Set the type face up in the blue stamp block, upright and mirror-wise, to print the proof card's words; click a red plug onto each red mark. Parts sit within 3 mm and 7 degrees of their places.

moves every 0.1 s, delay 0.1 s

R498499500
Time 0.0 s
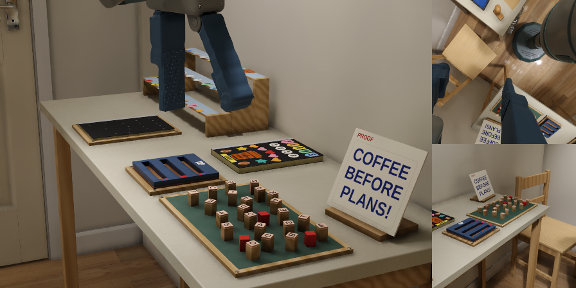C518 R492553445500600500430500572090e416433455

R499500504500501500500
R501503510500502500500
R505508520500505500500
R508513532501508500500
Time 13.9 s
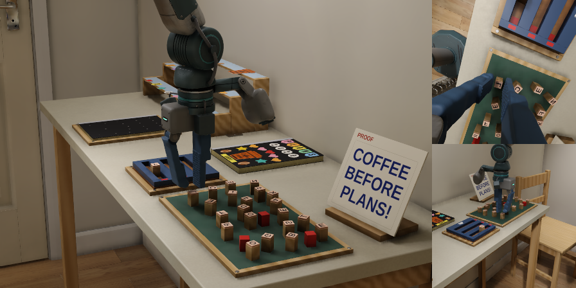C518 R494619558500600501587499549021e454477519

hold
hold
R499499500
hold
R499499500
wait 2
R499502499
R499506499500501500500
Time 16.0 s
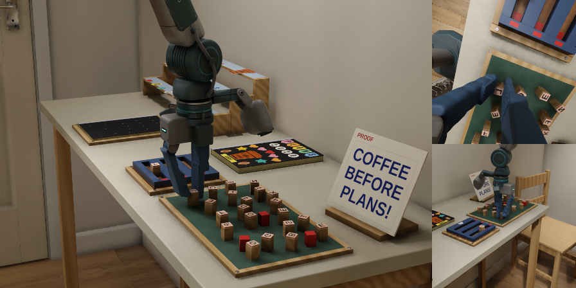C518 R493623558500600500588500548015e456481520

R498475501500494500500
R497483503500488500500
R495489507500477500500
R492490510500467500500
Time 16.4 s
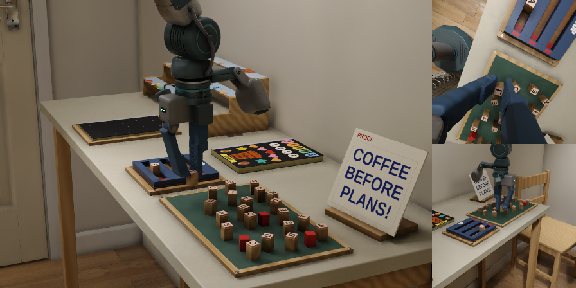C518 R492614559500600500580500560015e452475518

R489493512500458500500
R488496513501453500500
R488498514501451500500
R488499514500450500500
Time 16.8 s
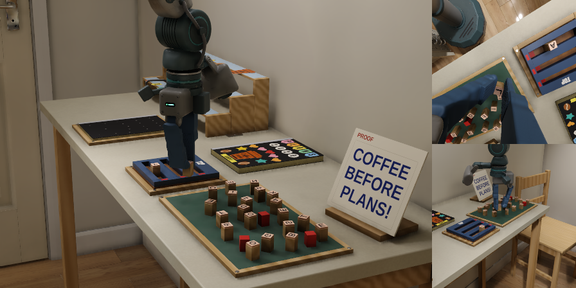C518 R488612565500600500527500596015e449473520

R488499514500450500500
R488499514500450501500
R488498514500450501500
R488499514500450500500
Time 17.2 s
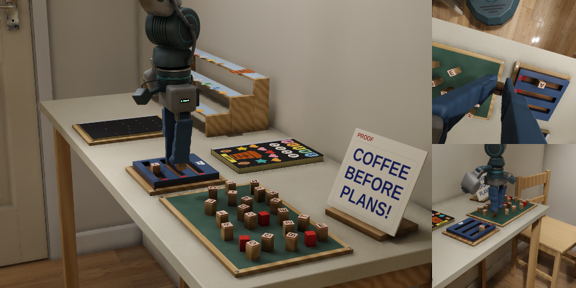C518 R482612572500600500452500588015e446474524

R488499514501450500500
R488499514501450501500
R489498514500450500500
R489499514500451500500
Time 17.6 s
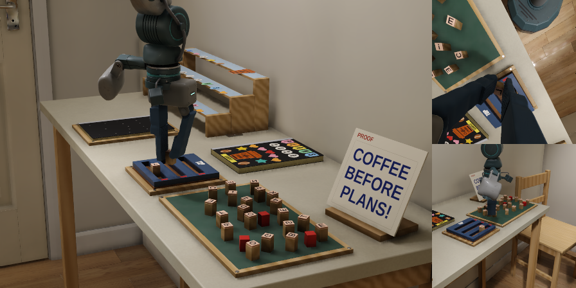C518 R477612578500600501405500530015e442475527

R489502512500456500500
R492505510500462500500
R494507507500473500500
R496507503500484500500
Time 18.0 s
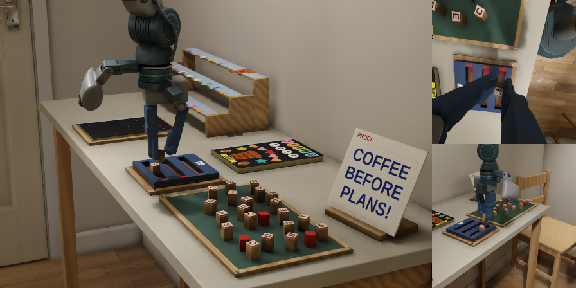C518 R473614584500600500406500465015e440478531

R498504501501492500500
hold
R500500499500500500500
hold
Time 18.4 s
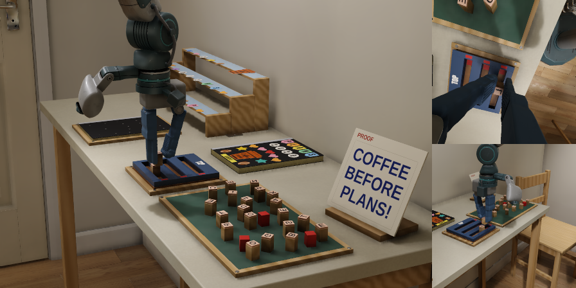C518 R472616585500600501409500458015e440479532

hold
R500498498
hold
R500501499
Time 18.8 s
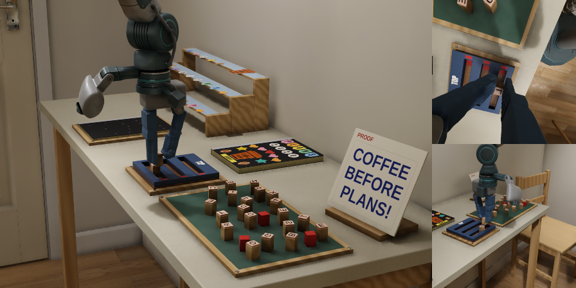C518 R473616584500600500409500458015e440479532

R500504500
R500505499
R500504499
R499503499
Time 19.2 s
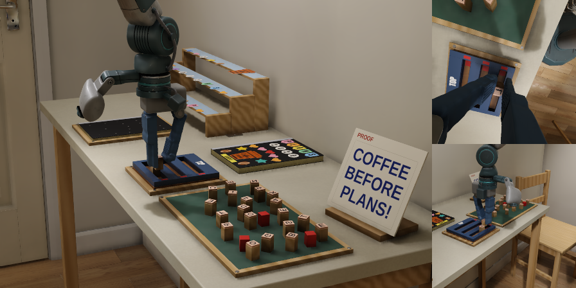C518 R473618585500600500409500458015e440481533

R499504499
R500504499
R500504499
R500504498
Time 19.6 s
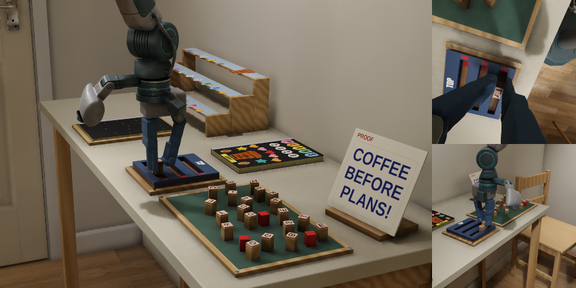C518 R473621585500600500409500458015e441482534

R500505498
R500504499
R500502499
R499500499
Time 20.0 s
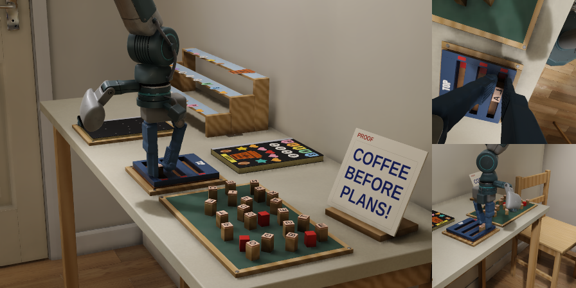C518 R473623585500600500409500458015e441484534

hold
hold
R500498499500500500510
R500498499500499500506
hold
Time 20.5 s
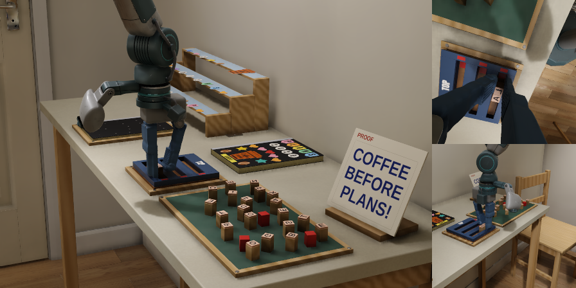C518 R473623585500600500409500458015e441484534

R499496498
R499489498
R500482498
R505482496
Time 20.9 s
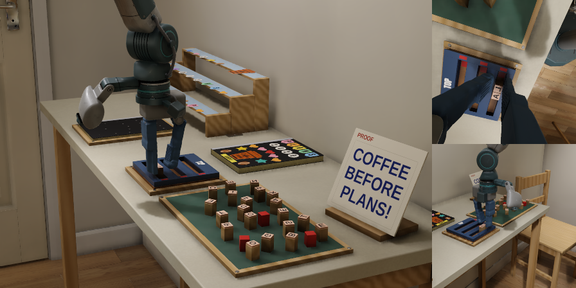C518 R472619584500600500409501458021e440481533

R513486492
R526489486
R536490481500499500500
R546492475
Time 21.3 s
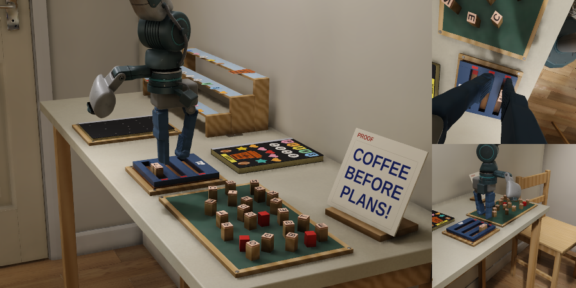C518 R481615580500600500410500457021e443479530

R552495472500499500500
R554499471500499500500
R553503472500498499500
R547506474
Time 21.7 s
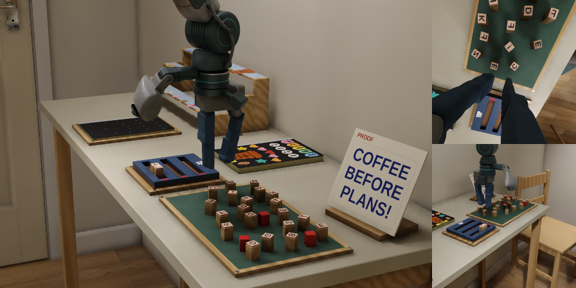C518 R503614569499600501410500456021e455481522

R540509477
R528508484
R517507491500499499500
R507504496
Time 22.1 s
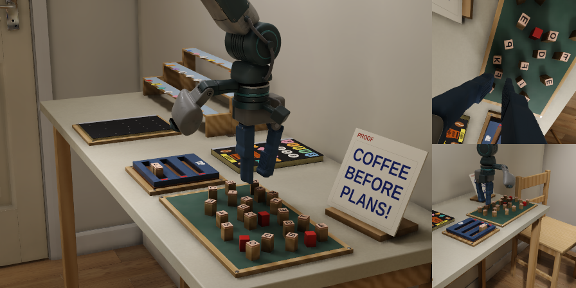C518 R520618561500600501411500454021e465489516

R501501499
hold
hold
R499499500
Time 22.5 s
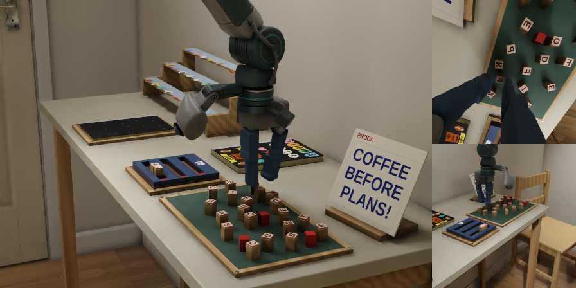C518 R521619560500600500411501454021e466490516

R499500500
R499503500
R498506500
R498509500
R499509500
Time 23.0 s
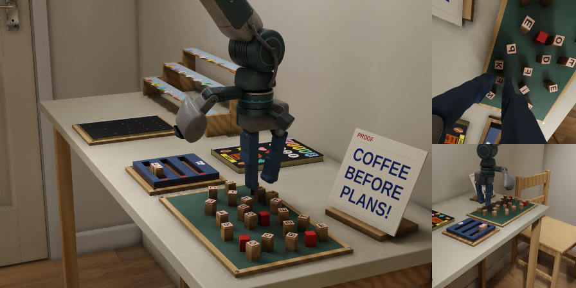C518 R520620560500600500411501454021e466491516

R500507500
R501504500500500500491
R501502500
hold
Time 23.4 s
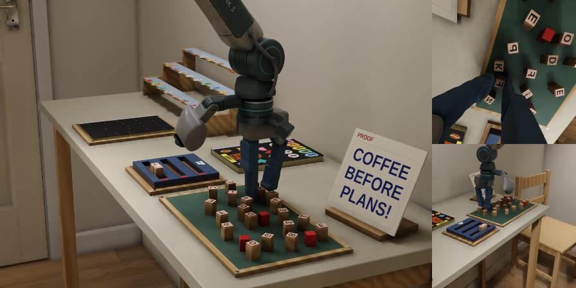C518 R521624561500600500411500454015e467494517

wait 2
R499499500
R499496500
R499484500
R498473500500501500500
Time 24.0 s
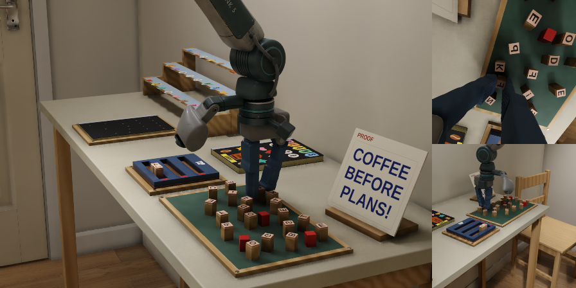C518 R521623561500600500411500454015e467492517

R497474501500506500500
R495483505500513500500
R491489511500524500500
R488490517500534500500
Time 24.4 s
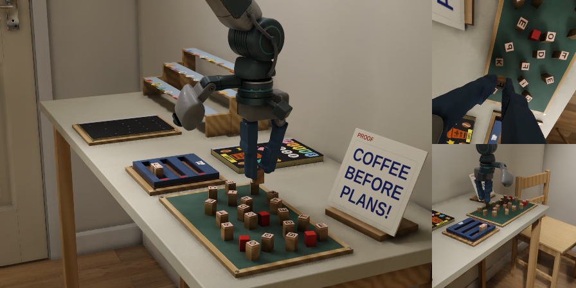C518 R520615562500600500407501463015e464488516

R485492521500543500500
R482496523500549500500
R482498524501551500500
R482498524501552500500
